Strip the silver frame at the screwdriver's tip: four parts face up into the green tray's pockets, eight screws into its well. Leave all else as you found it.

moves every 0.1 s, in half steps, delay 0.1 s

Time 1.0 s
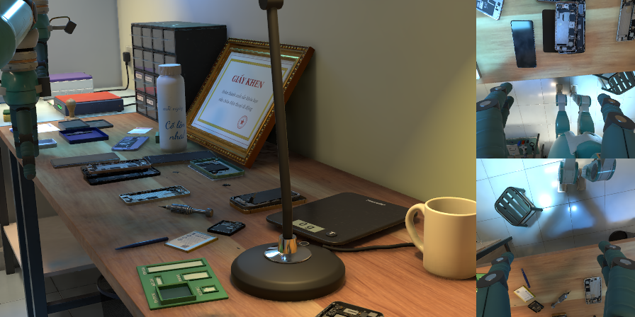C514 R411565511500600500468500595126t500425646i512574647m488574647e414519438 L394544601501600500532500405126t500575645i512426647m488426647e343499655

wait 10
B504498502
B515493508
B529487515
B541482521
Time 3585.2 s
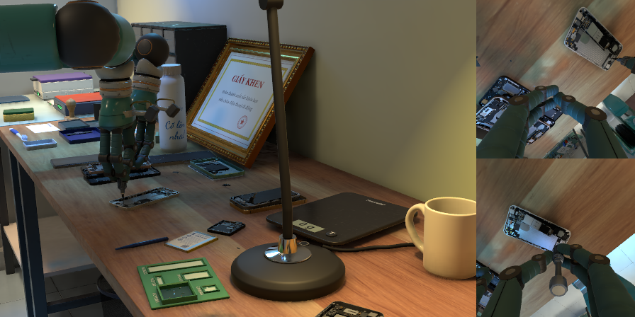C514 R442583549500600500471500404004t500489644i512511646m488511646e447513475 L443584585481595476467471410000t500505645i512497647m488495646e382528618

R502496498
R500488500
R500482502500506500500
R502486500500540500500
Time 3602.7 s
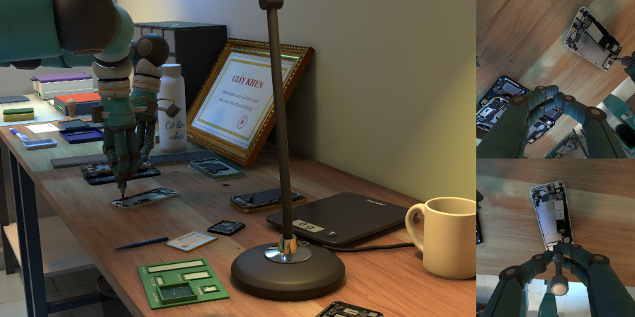C514 R441582549500600499559500419004t500489644i512510646m488511646e447508476 L443584586481595476467471410000t500505645i512497647m488495646e382528618

hold
hold
hold
hold
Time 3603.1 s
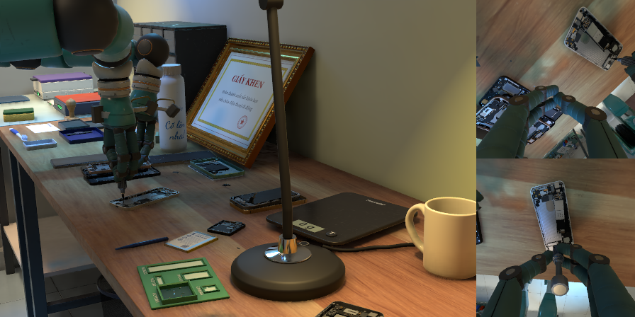C514 R441582549500600499559500419004t500489644i512510646m488511646e447508476 L443584586481595476467471410000t500505645i512497647m488495646e382528618

R500500500
R500496500
R502496500
hold
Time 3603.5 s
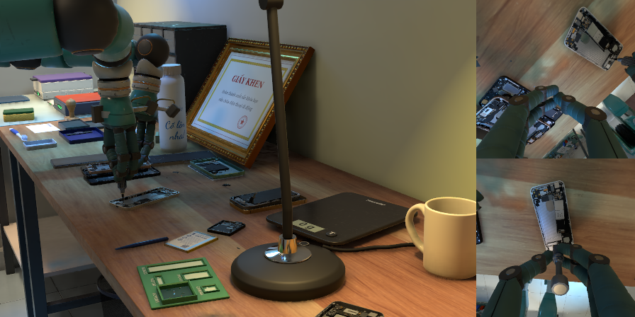C514 R441582549500600499559499419004t500489644i512510646m488511646e447508476 L443584586481595476467471410000t500505645i512497647m488495646e382528618

hold
R500502500
R500504500
R500506500
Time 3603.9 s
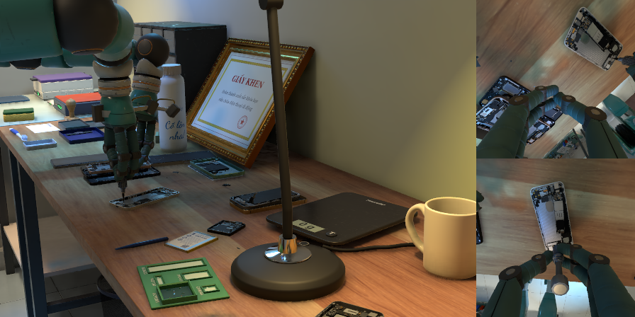C514 R441582549500600499559500419004t500489644i512510646m488511646e447508476 L443584586481595476467471410000t500505645i512497647m488495646e382528618

hold
R500504498
hold
hold
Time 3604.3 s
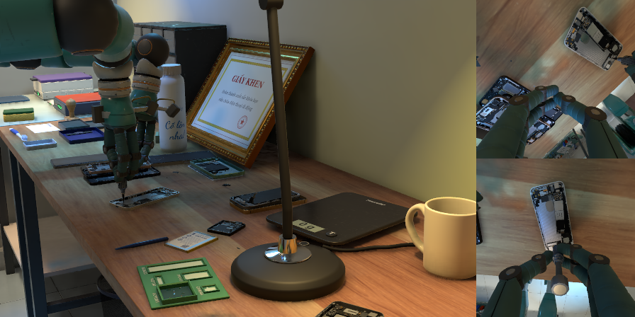C514 R441582549500600499559500419004t500489644i512510646m488511646e447508476 L443584586481595476467471410000t500505645i512497647m488495646e382528618

R500506500
hold
hold
hold
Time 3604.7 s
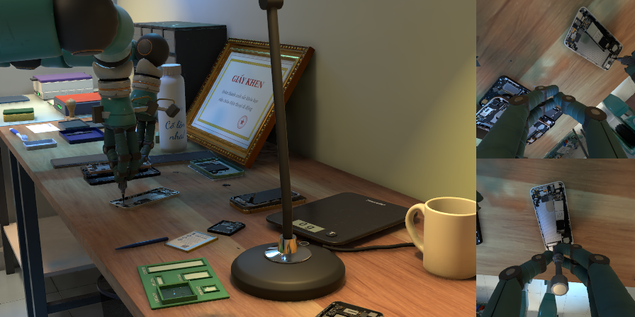C514 R441583549500600499559500419004t500489644i512510646m488511646e447509476 L443584586481595476467471410000t500505645i512497647m488495646e382528618

hold
R500504498500470500500
R498504498500436500500
R497504496500412500500e500500500
R499504496500398500500
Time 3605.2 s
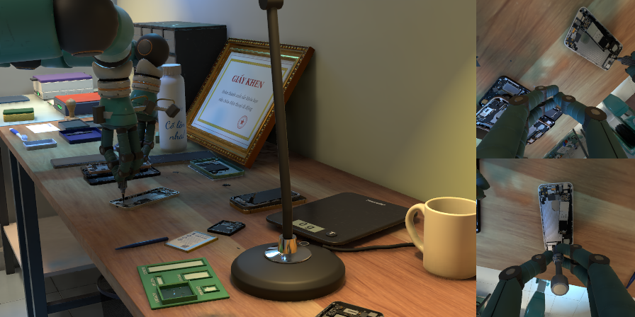C514 R441583548500600500580500440004t500489644i512510646m488511646e447509476 L443584585481595476467471410000t500505645i512497647m488495646e382528618

R499504496500390502500
R499506496498390502500e500502500
R499506496498390500500
R499504496500390500500
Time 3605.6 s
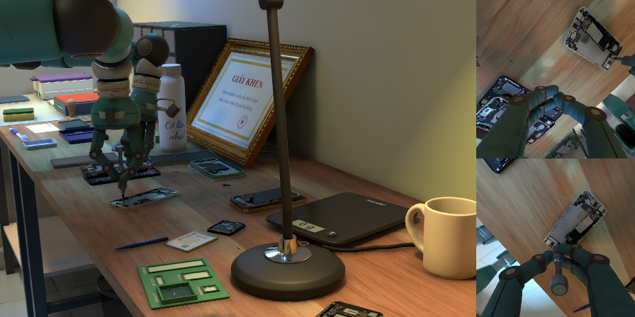C514 R441582548500600500599500514004t500489644i512510646m488511646e447509475 L443583585481595476467471410000t500505645i512497647m488495646e382528618

R501504496500388500500
R503506495500388500500e500500500
R504506497498390500500
R504504497498390500500
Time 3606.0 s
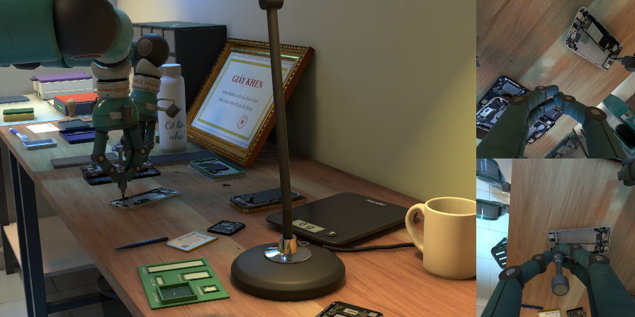C514 R441582547500600500558500582004t500489644i512510646m488511646e447509474 L443584585481595476467471410000t500505645i512497647m488495646e382528618

R504506497498390500500
R504506497500398502500
R502504498500434502500e500500500
hold
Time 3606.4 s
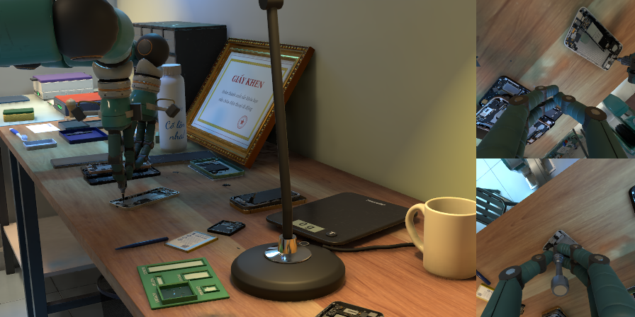C514 R442582547500600500488500599004t500489644i512510646m488511646e447510474 L443584585481595476467471410000t500505645i512497647m488495646e382528618

hold
hold
hold
hold
hold
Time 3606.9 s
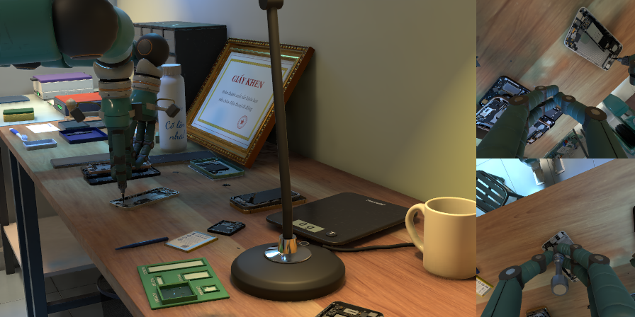C514 R442582547500600500483500599004t500489644i512510646m488511646e447510474 L443584586481595476467471410000t500505645i512497647m488495646e382528618

R502506500500468500500
R502506500500434500500
R504506499498412500500
R504506501498398500500e500502502
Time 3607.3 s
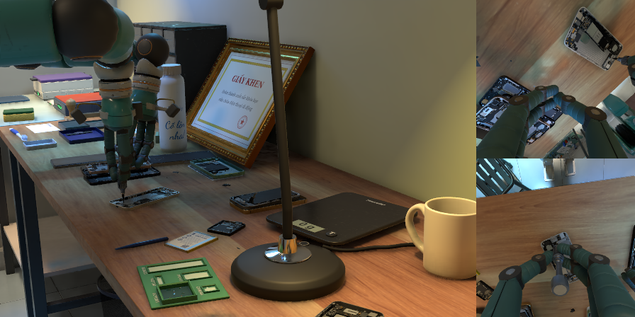C514 R442582547500600500446500584004t500489644i512510646m488511646e447511474 L443584585481595476467471410000t500505645i512497647m488495646e382528618

R502506502500392500500
R502504502500390500500
R502506502498390500500e499500506
R500506502498390500500
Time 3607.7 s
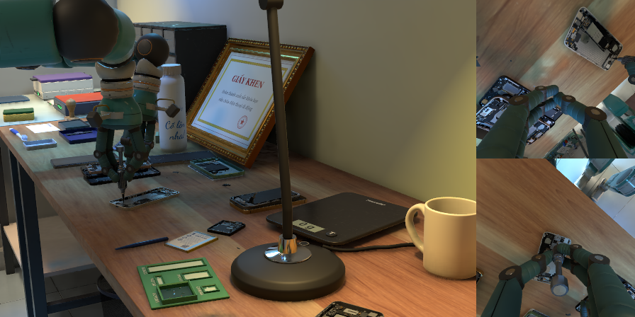C514 R443582547500600500405500530004t500489644i512510646m488511646e447511474 L443584585481595476467471410000t500505645i512497647m488495646e382528618

R500506502500390500500
R500506502500390500500
R500506502500390500500e500502502
R498506502500390500500
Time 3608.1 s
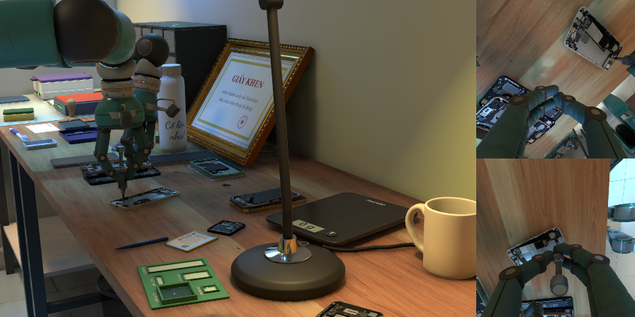C514 R443582548500600500417500444004t500489644i512510646m488511646e447511475 L443584585481595476467471410000t500505645i512497647m488495646e382528618

R498506502498390500500
R496506501498396500500e499498506
R498506500500434500500
R500506498500474500500t500519490i500483492
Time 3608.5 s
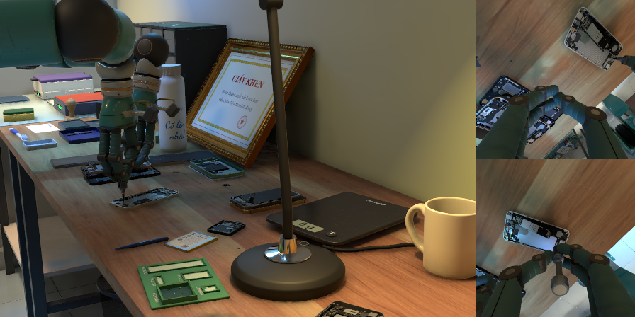C514 R442582549500600500470500405004t500489644i512510646m488511646e447511476 L443583586481595476467471410000t500505645i512497647m488495646e382528618

hold
hold
hold
hold
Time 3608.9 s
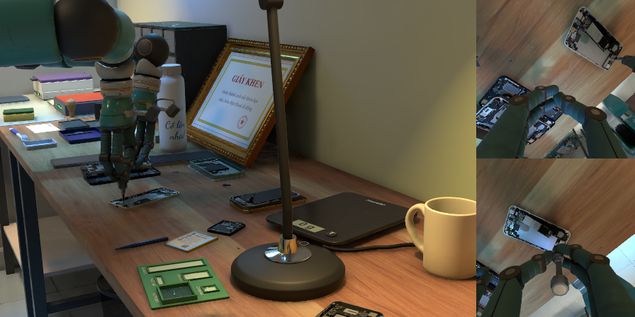C514 R442582549500600500472500404004t500489644i512510646m488511646e447511475 L443584586481595476467471410000t500505645i512497647m488495646e382528618

hold
hold
hold
R500500500
R500496500
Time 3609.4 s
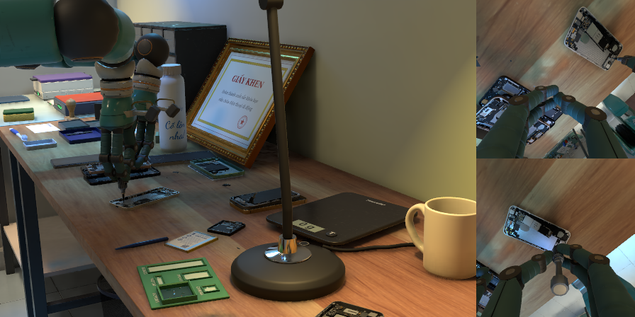C514 R442582549500600500472500404004t500489644i512510646m488511646e447511475 L443584586481595476467471410000t500505645i512497647m488495646e382528618

R500488500
R500482500500506500500
R502488500500542500500
R502496498500580500500
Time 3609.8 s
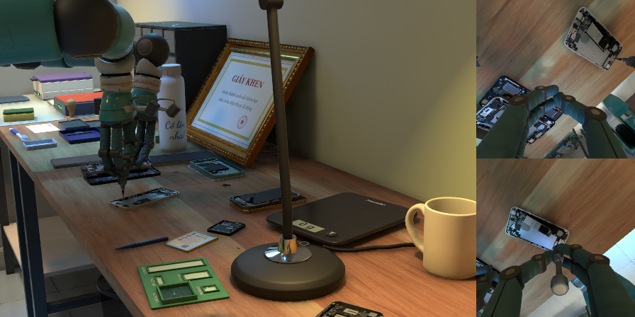C514 R442580549500600499460499408004t500489644i512510646m488511646e447510475 L443584586481595476467471410000t500505645i512497647m488495646e382528618

R504500497500600500500
R502500498500602498500e500494500
R502500498500602498500
R500500498502604500500
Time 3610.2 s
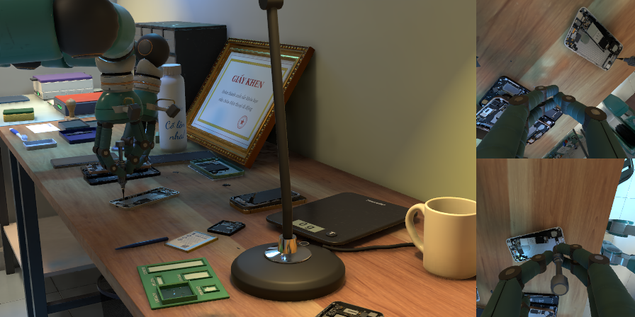C514 R443580548500600499409500459004t500489644i512510646m488511646e447509475 L443584586481595476467471410000t500505645i512497647m488495646e382528618

R502500498502604500500e500494498
R499500496500602500500
R499498496500602500500
R497500496500604500500
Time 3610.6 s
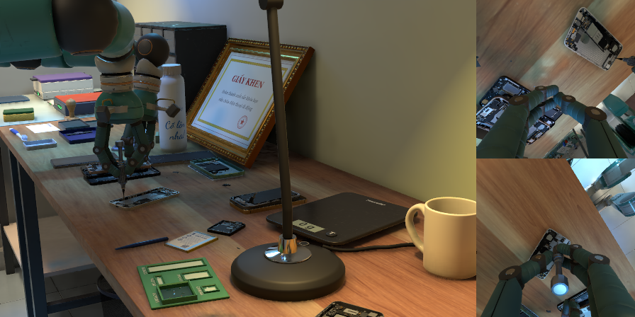C514 R443580547500600500406500533004t500489644i512510646m488511646e447508474 L443584586481595476467471410000t500505645i512497647m488495646e382528618

R498500498500604500500e500494498
R498500498500602500500
R498498498500602500500
R498500498500604500500e500496500
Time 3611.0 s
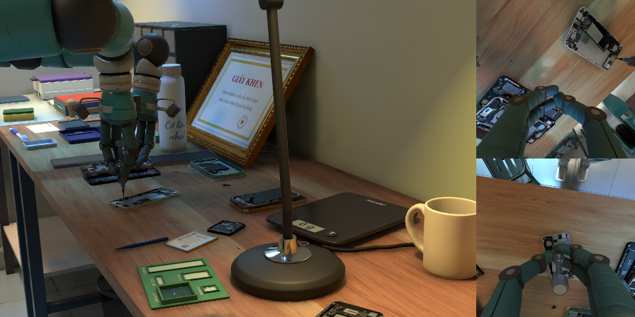C514 R442580547500600500454500589004t500489644i512510646m488511646e447508474 L443584586481595476467471410000t500505645i512497647m488495646e382528618

R498500500500604500500
R496500501500596500500
R498500500502560500500
R500500500500522500500
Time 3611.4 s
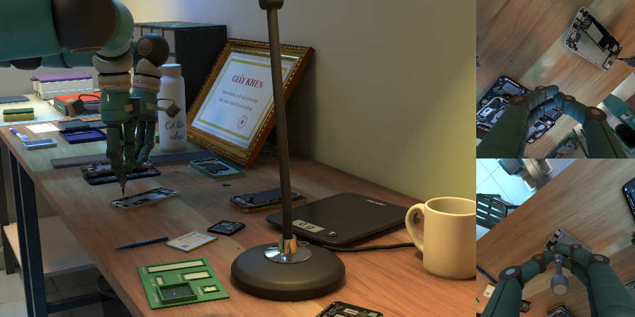C514 R441580547500600499514501599004t500489644i512510646m488511646e447507474 L443584586481595476467471410000t500505645i512497647m488495646e382528618

R500500500500504500500
hold
hold
R500500500500544500500e498490502
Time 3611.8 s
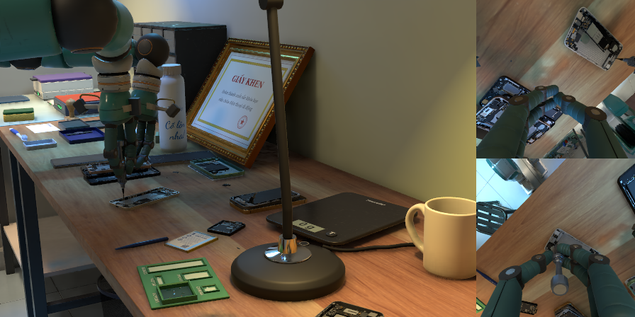C514 R442580547500600500518500598004t500489644i512510646m488511646e447508474 L443584586481595476467471410000t500505645i512497647m488495646e382528618

R498500500500586500500
R496500503500604500500
R498502502500606500500
R500498502502606500500e500496500
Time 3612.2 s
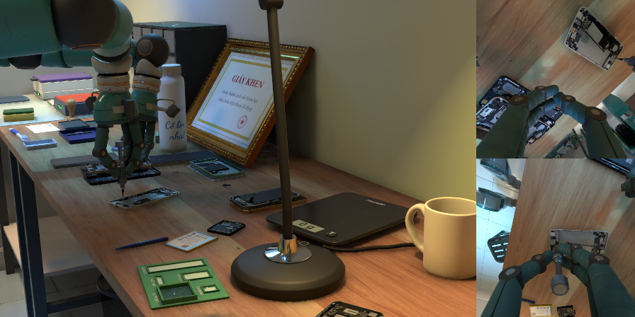C514 R441580547500600499570501571004t500489644i512510646m488511646e447507474 L443584586481595476467471410000t500505645i512497647m488495646e382528618

R498500502502606500500
R498500502500606500500
R501498504500606500500e499494506
R500500502500606500500
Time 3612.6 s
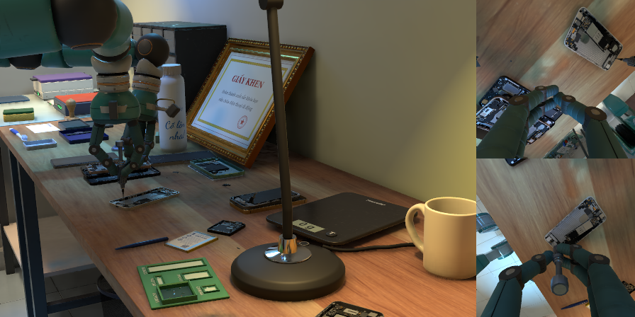C514 R441580548500600500600500491004t500489644i512510646m488511646e447506475 L443584586481595476467471410000t500505645i512497647m488495646e382528618

R500500502500606500500e499490504
R500500502500606500500
R503500504500598500500
R500506502500562500500
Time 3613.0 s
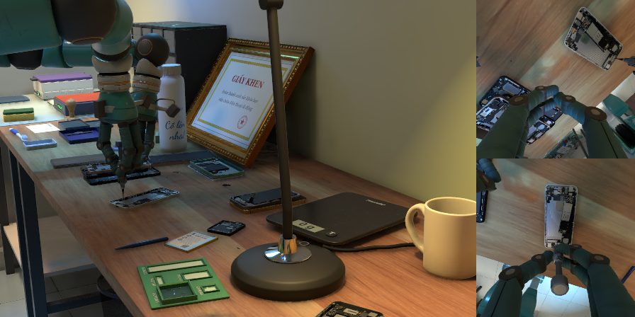C514 R441580548500600500566500425004t500489644i512510646m488511646e447505476 L443584586481595476467471410000t500505645i512497647m488495646e382528618

R500510502
R500510500500504500500
R500510500
R498508500
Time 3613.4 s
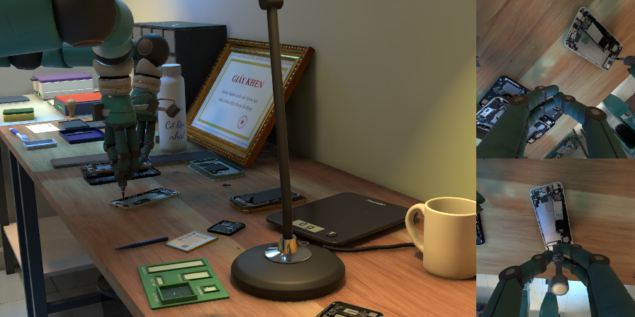C514 R441582548499600500558500418004t500489644i512510646m488511646e447506476 L443584586481595476467471410000t500505645i512497647m488495646e382528618

R500506500
R500504500
hold
hold
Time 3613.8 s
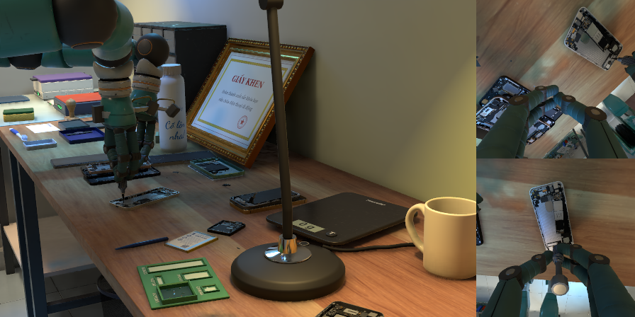C514 R441582549500600500558500418004t500489644i512510646m488511646e447506476 L443584586481595476467471410000t500505645i512497647m488495646e382528618

hold
hold
hold
hold
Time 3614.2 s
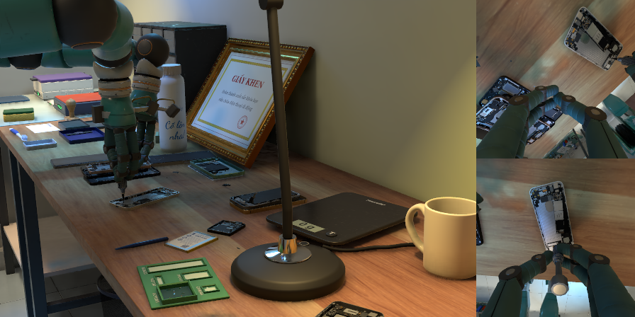C514 R441582549500600500558500418004t500489644i512510646m488511646e447506476 L443584586481595476467471410000t500505645i512497647m488495646e382528618

hold
hold
hold
hold
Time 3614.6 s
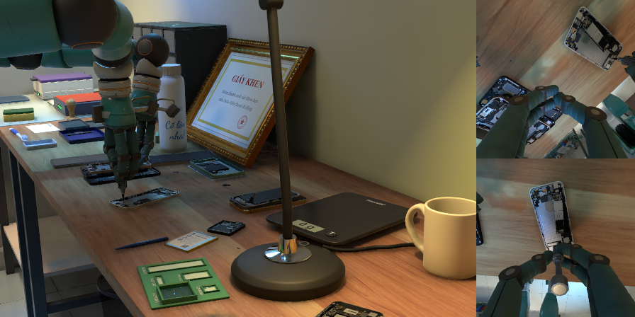C514 R441582549500600500558500418004t500489644i512510646m488511646e447506476 L443584585481595476467471410000t500505645i512497647m488495646e382528618

hold
R500500500
R500496498
hold
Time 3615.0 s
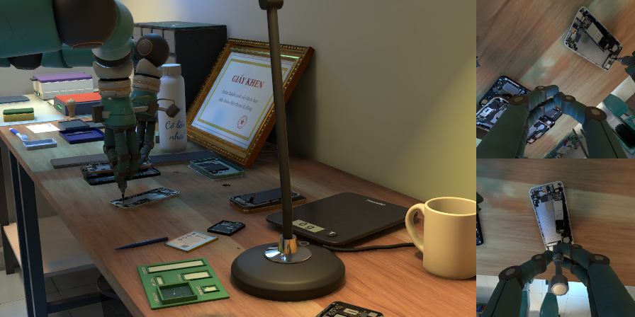C514 R441582548499600500558500418004t500489644i512510646m488511646e447506476 L443584586481595476467471410000t500505645i512497647m488495646e382528618

hold
hold
R500502500
R500504500
R500504500
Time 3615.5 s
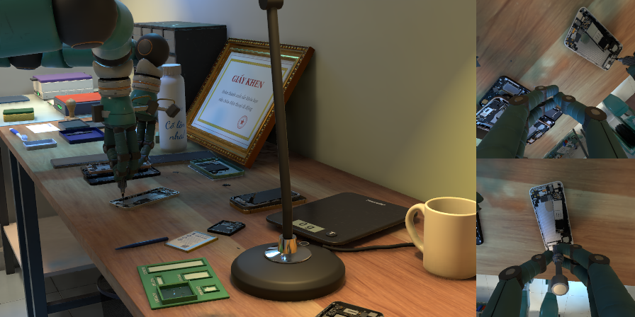C514 R441582548500600500558500418004t500489644i512510646m488511646e447506476 L443584586481595476467471410000t500505645i512497647m488495646e382528618

R500504500
R500506500
hold
hold
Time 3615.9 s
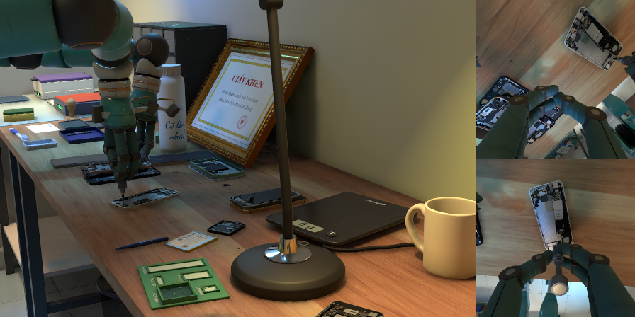C514 R441583548500600500558500418004t500489644i512510646m488511646e447506476 L443584586481595476467471410000t500505645i512497647m488495646e382528618

hold
hold
hold
hold
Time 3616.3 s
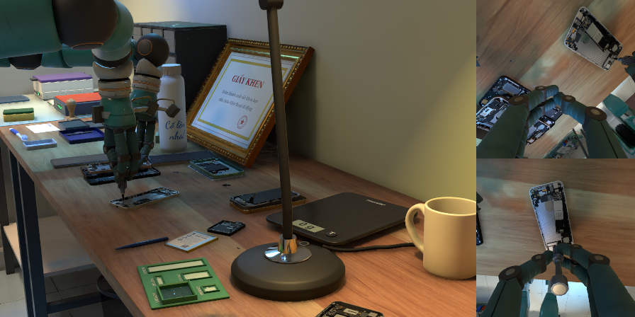C514 R441583548500600500558500418004t500489644i512510646m488511646e447506476 L443584586481595476467471410000t500505645i512497647m488495646e382528618

hold
hold
hold
R502504500
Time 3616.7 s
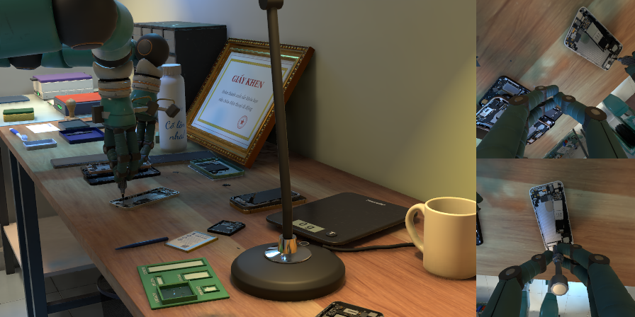C514 R441583548500600500558500418004t500489644i512510646m488511646e447506476 L443584585481595476467471410000t500505645i512497647m488495646e382528618

R500500500
R500496500
R500494500
R502496500
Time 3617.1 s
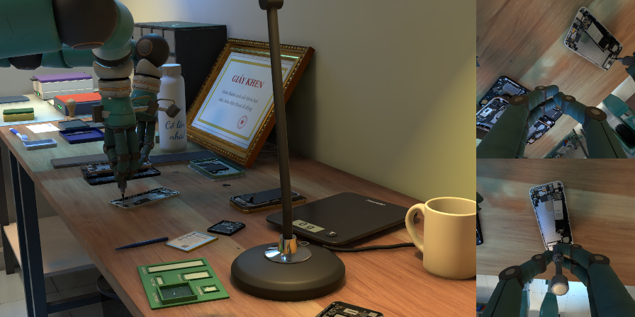C514 R441582548499600500558500418004t500489644i512510646m488511646e447506476 L443584586481595476467471410000t500505645i512497647m488495646e382528618

R500500500
R500504500
R500504500
R500504500
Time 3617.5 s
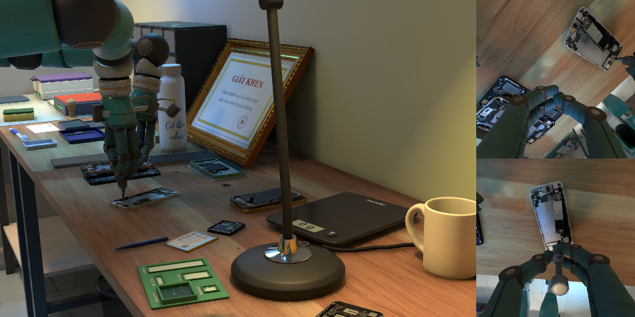C514 R441582548499600500558500418004t500489644i512510646m488511646e447506476 L443584586481595476467471410000t500505645i512497647m488495646e382528618

R500504500
R500504500
hold
hold
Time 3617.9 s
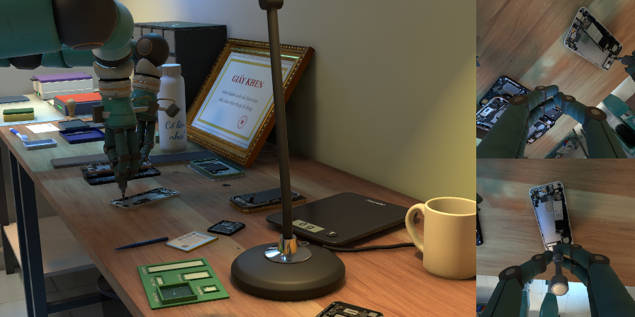C514 R441582549500600500558500418004t500489644i512510646m488511646e447507476 L443584586481595476467471410000t500505645i512497647m488495646e382528618

hold
hold
hold
hold
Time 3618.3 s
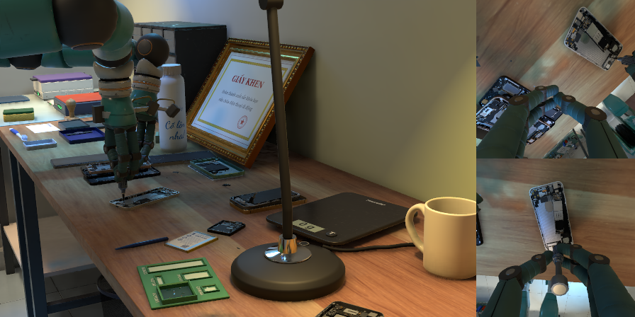C514 R441582549500600500558500418004t500489644i512510646m488511646e447507476 L443584586481595476467471410000t500505645i512497647m488495646e382528618

hold
hold
hold
hold
hold
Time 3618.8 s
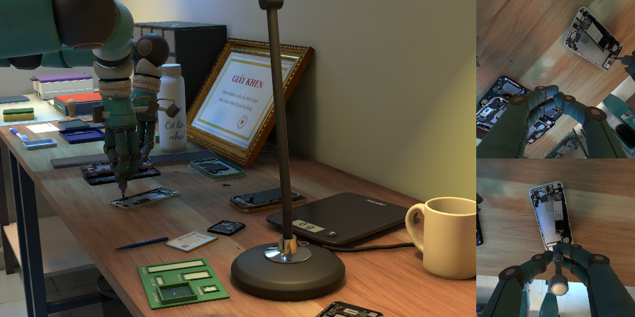C514 R441582549500600500558500418004t500489644i512510646m488511646e447507476 L443584586481595476467471410000t500505645i512497647m488495646e382528618

R500504498500468500500e500498500
R498504498500434500500
R498504498500412500500
R498504498500398500500e500502500
